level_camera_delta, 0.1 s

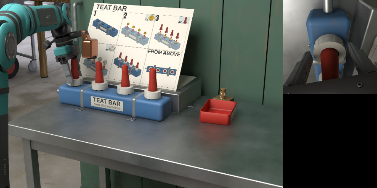R -247 482 1603, 23 97 -7, 26 1 97, 67. Camera 583, 0 32 95, 100 1 0

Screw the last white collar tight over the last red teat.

R500499499501434499500
